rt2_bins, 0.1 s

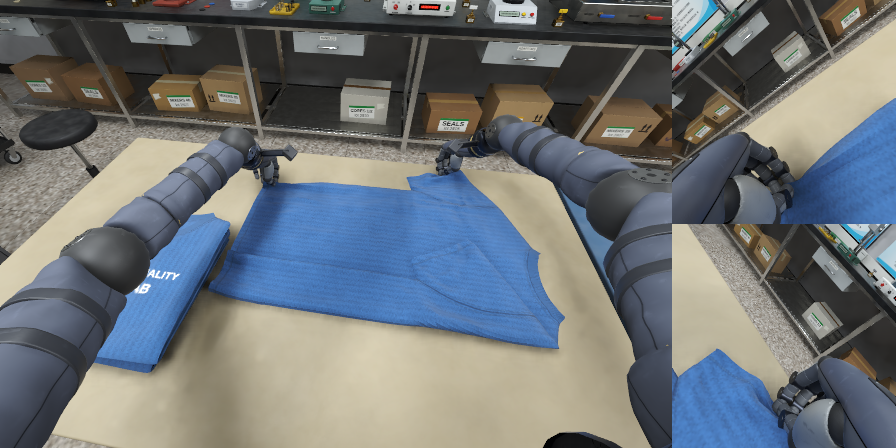R 742 -395 15, 2 0 -100, 98 19 2, 0, tips 17 54 116, 22 59 124, 4 54 122, -12 59 122, -28 61 109. L 760 90 15, 2 -1 -100, -98 19 -2, 0, tips 17 -50 118, 21 -62 124, 4 -58 123, -12 -60 122, -27 -61 110. Base. Head -7 49. Camera 128 -10 550, 66 -8 -75, -12 -99 0

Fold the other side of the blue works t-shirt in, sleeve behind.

0 128 128 128 128 128 128 255 128 127 129 128 128 128 128 127 129 128 127 128 128 128 128 127 128 128 128 128 128 255 128 126 127 128 129 127 128 129 128 128 129 128 128 129 128 128 128 128 128 128
